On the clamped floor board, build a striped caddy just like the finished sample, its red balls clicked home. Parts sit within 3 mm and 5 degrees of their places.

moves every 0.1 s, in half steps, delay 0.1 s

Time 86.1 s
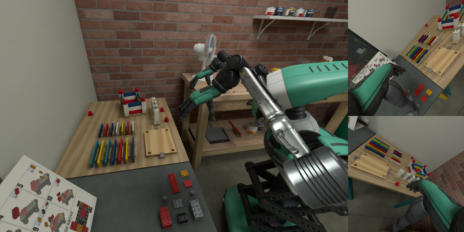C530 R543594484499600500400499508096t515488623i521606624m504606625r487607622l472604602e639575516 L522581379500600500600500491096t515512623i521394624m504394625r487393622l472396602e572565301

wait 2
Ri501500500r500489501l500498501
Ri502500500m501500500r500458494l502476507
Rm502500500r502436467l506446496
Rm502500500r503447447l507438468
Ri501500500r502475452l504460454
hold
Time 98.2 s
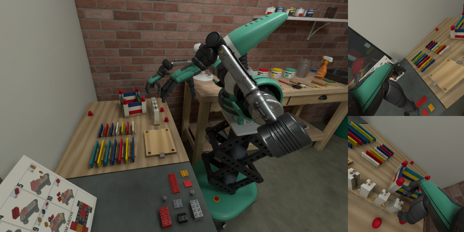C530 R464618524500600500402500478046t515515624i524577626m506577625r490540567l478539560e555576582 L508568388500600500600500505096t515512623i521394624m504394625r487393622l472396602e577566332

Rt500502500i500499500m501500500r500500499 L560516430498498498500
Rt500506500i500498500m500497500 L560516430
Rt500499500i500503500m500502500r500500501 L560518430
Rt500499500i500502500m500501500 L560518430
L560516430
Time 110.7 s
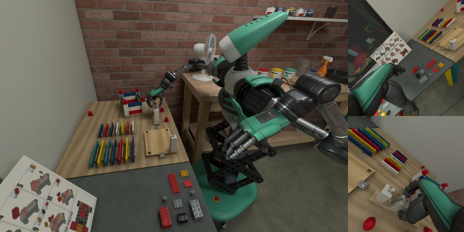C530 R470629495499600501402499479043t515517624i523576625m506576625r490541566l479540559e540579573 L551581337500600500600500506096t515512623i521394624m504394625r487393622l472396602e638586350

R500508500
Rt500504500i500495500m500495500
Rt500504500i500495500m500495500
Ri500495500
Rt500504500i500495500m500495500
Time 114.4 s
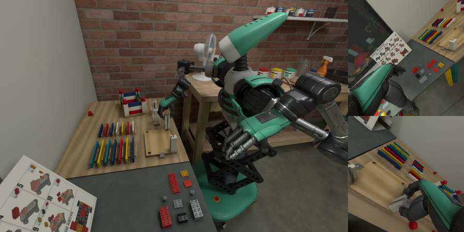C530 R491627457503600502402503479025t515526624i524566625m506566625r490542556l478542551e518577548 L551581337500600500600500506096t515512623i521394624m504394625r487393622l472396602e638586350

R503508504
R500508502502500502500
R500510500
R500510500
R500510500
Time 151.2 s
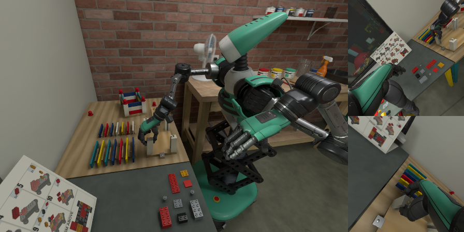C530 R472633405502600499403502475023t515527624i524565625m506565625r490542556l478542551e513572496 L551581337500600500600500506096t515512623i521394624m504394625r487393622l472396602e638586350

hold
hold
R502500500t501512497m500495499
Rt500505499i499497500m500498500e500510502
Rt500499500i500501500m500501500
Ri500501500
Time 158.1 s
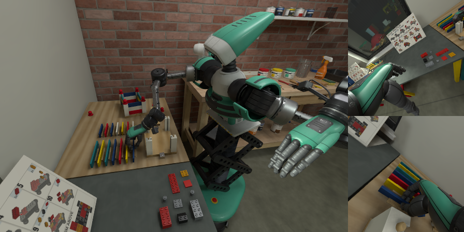C530 R449648411485599497403485479003t516538624i523556625m507556626r491540564l479539557e477583502 L578581328500600500592500539096t515512623i521394624m504394625r487393622l472396602e655586369

R500476500
R500450500r500500497l500500498e497472506
R500422500r500500497l500500498e497458508
R506404503e497454510
R521398511e497456518
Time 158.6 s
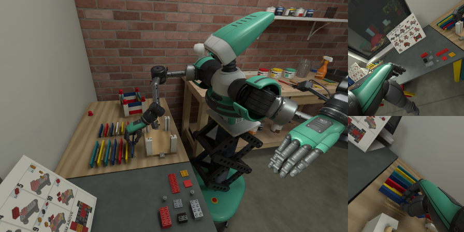C530 R449635411485599497403485479003t515538624i523556625m506555626r491540559l479540553e476575503 L578581328500600500592500539096t515512623i521394624m504394625r487393622l472396602e655586369

R541404520501500496500r499501498l500501498e501458522
R566422530501500494500e502464527
R585444541503500492500e502472527
R594460545503500492500e502482525
R598468545503500492500r500502499l500501499e503482519
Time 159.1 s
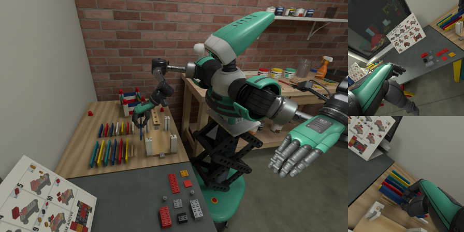C530 R463615418488599497403488479003t515538624i523556625m506555626r490540557l479541551e476568509 L578581328500600500592500539096t515512623i521394624m504394625r487393622l472396602e655586369

R600480548503498492500
R600494548503498490500
R588520544e500504502
R573540535e501488492
R551544524e500490490
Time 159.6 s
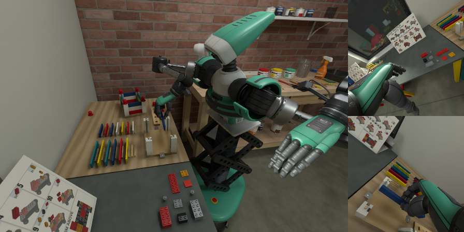C530 R491614432494600499403494478003t515538624i523556625m506555626r490542556l478542551e477565513 L578581328500600500592500539096t515512623i521394624m504394625r487393622l472396602e655586369

R532534515
R515520506
R506506503
hold
hold
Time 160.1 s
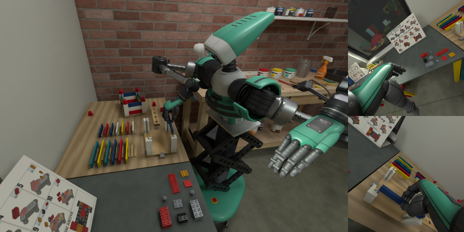C530 R497620435494600499403494478003t515538624i523556625m506555626r490542556l478542551e476566511 L578581328500600500592500539096t515512623i521394624m504394625r487393622l472396602e655586369

hold
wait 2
R500502500
R500504500500498502500
R500506500500496502500
R500506500500494502500
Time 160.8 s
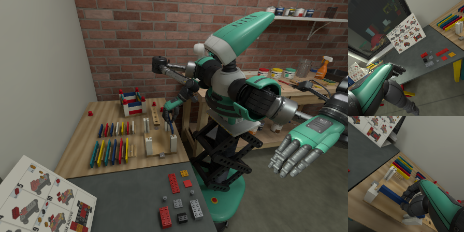C530 R497621435493600499403493476003t515538624i523556625m506555626r490542556l478542551e476566512 L578581328500600500592500539096t515512623i521394624m504394625r487393622l472396602e655586369

R500508502
R500508502
R500508500
R500508500
R500508500
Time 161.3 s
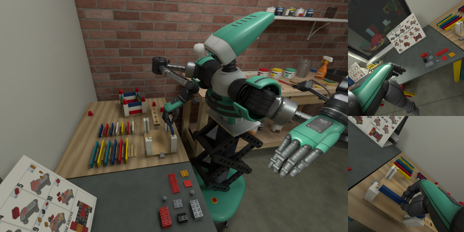C530 R497623435493600499404493475003t515538624i523556625m506555626r490542556l478542551e476567512 L578581328500600500592500539096t515512623i521394624m504394625r487393622l472396602e655586369

R500508500
R502506500t501517494i499491497r500501500
hold
R500500500
hold
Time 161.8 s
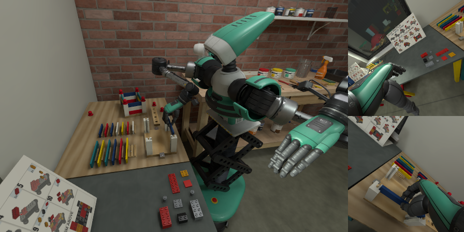C530 R497624435493600499404493475003t515537624i524555626m506555626r490543556l478542551e476568512 L578581328500600500592500539096t515512623i521394624m504394625r487393622l472396602e655586369

hold
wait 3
R500524500
R500550500498500500500
R502562502e499526496
R502564502e499524492
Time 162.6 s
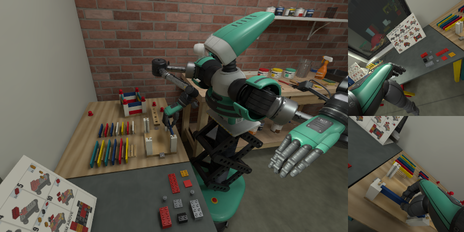C530 R497630435493600498403493475003t515537624i524555626m506555626r490543556l478542550e476571511 L578581328500600500592500539096t515512623i521394624m504394625r487393622l472396602e655586369

R502558502e502526490
R500546502e501522494
R500532502
R502522500
R502512500
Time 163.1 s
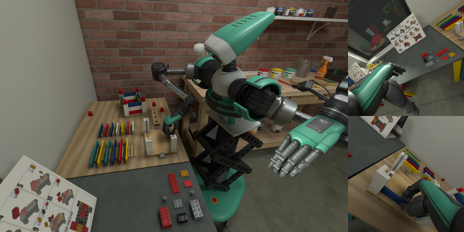C530 R497644435493600498403493475003t515537624i524556626m506555626r490543556l478542550e476577510 L578581328500600500592500539096t515512623i521394624m504394625r487393622l472396602e655586369

R500504500
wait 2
Rt501513495i498493497m500494497
R500500500t500504499i499498499m500498499
Rt500499500i500501500m500501500
Rt500499500i500501500m500501500
Rt500498500i500502500m500502500
R500496500t500498500i500502500m500502500
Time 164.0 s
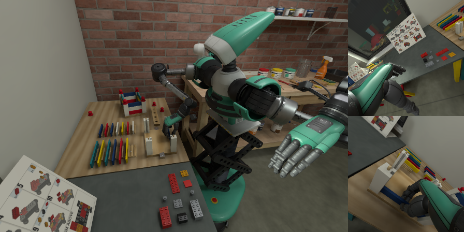C530 R497645435493600498403493475007t515535625i524557626m506557626r490543556l478542550e476578509 L578581328500600500592500539096t515512623i521394624m504394625r487393622l472396602e655586369

R498476500t500495500i500506500m500506500r500499501l500499501
R488456496498502502500t500496500i500505500r500498504l501497503
R454464483i500503500r500499503l500499504e500472516
R420480468500500502500m500501500r500499507l500499503e502476510
R399488458499502504500r500499505l500500506e501486506
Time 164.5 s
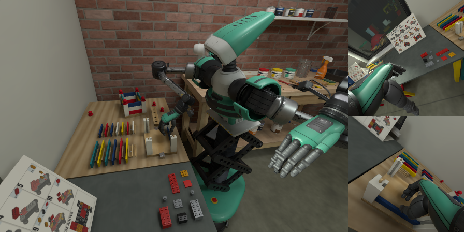C530 R490638432492600497403492476016t515531625i524563626m506563626r490541559l478540554e476574511 L578581328500600500592500539096t515512623i521394624m504394625r487393622l472396602e655586369

R393490457499502504500r500499505e500492500
R391492459499502506500e499494494
R391490457r500500502e500494486
R393490457497502506500e499496480
R393492457497502506500e498500471
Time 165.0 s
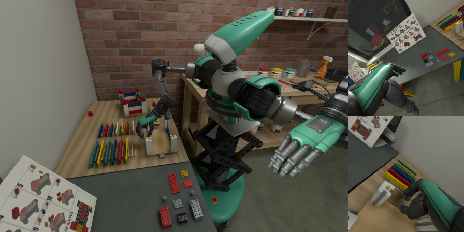C530 R458635419489599497403488478016t515531625i524562626m506563626r490540566l478540559e476571509 L578581328500600500592500539096t515512623i521394624m504394625r487393622l472396602e655586369

R393496457499502506500e499506465
R393498457e500508458
R403514461497500504500e502516458
R416528467497500504500e503524456
R439528477e504522462
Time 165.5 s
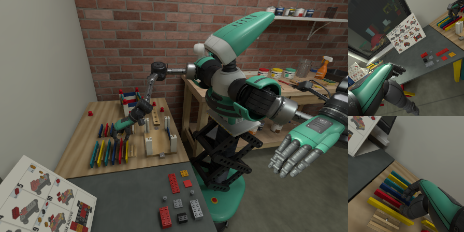C530 R433637409486599497403486479016t515531625i524562626m506563626r490540566l478540559e476573500 L578581328500600500592500539096t515512623i521394624m504394625r487393622l472396602e655586369

R462528486
R481514493
R496506497500500502500
hold
R500500500
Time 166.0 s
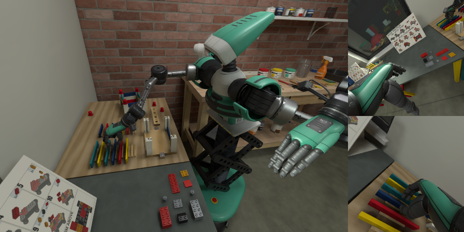C530 R426641406485599497403485479016t515531625i524562626m506563626r490540566l478540559e477577494 L578581328500600500592500539096t515512623i521394624m504394625r487393622l472396602e655586369

hold
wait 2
R500512500
R502524502
R502528502
R500522500t500503500i500496500m500496500
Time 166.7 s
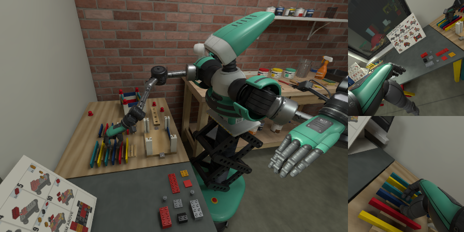C530 R426644406485599497403485479016t515531625i524562626m506563626r490540566l478540559e477579494 L578581328500600500592500539096t515512623i521394624m504394625r487393622l472396602e655586369

R500514500t500506500i500494500m500494500
R500508500i500494500
R500504500t500505500i500494500m500494500
Rt500505500i500494500m500494500
R502500500500502500500t500502499i500498499m500498499
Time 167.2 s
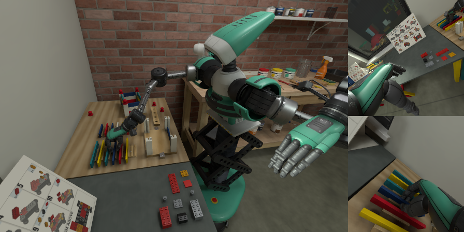C530 R426647406485599497403485479006t515536625i524557626m506557626r490540566l478540559e477580493 L578581328500600500592500539096t515512623i521394624m504394625r487393622l472396602e655586369

Rt501509497i499496498m500497498r500500499
Rt502516494i498494497m499495496r500500497l500500498
Rt502519493i498492497m499492496l501500497
Rr500500497
Ri498491497m500491496r500500497l501501498
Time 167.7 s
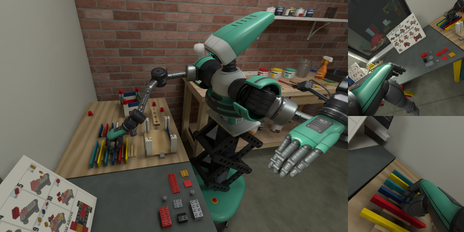C530 R426648406485599497403485480003t515537624i524555626m506556625r490540564l479540557e477580493 L578581328500600500592500539096t515512623i521394624m504394625r487393622l472396602e655586369

R500494500l500500498
R502472502r500500497l500500498
R509446505e496468516
R534428517500500498500r500500497l500501498e493454531
R560422531501498496500e494450552
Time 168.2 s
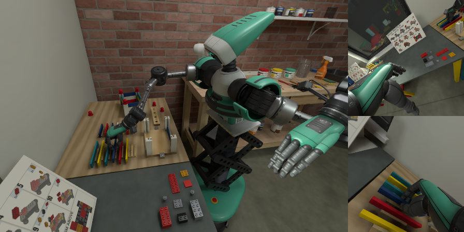C530 R427640407485599497403485480003t515537624i524555626m507555625r491540560l479540554e476574497 L578581328500600500592500539096t515512623i521394624m504394625r487393622l472396602e655586369

R579428542501498494500
R589434550503500492500r499501498l500501498
R595440553503500490500
R597442551503498490500e506466552
R594450549503498492500r500502499e508470542
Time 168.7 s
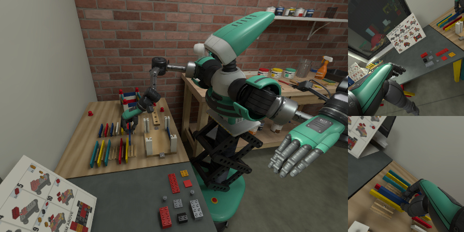C530 R448623418489599497403489479003t515537624i524555626m507555625r490541557l478541552e476566510 L578581328500600500592500539096t515512623i521394624m504394625r487393622l472396602e655586369

R582466545503500492500e508476538
R554498529e503496521
R526526514503500496500e499508506
R509528505
hold
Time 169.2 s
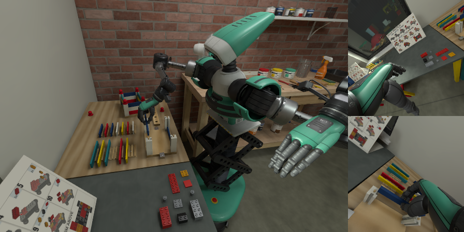C530 R466619428494600499403494478003t515537624i524555626m507555625r490543556l478542551e478563518 L578581328500600500592500539096t515512623i521394624m504394625r487393622l472396602e655587369

hold
hold
hold
hold
hold
R500502500
